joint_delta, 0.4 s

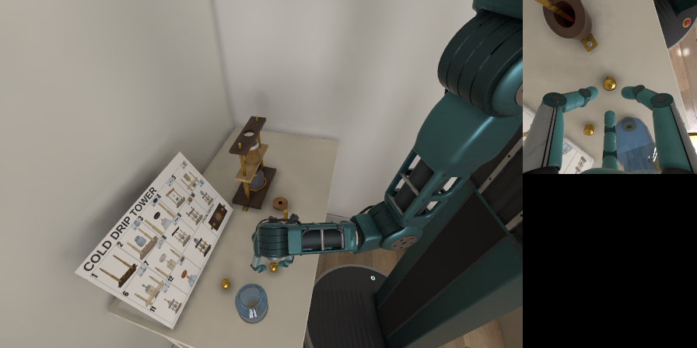R joints -12 0 102 -40 -98 -99, 387 -9 791, 0 0 -100, -23 97 0, 42, tips 0 -29 152, 25 14 153, -25 15 152. Torso joints 708. Base. Camera 351 324 1474, 9 -71 -70, -100 -5 -7

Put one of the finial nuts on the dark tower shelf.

R500501511499491493501t500500500i500500500m500500500 T490
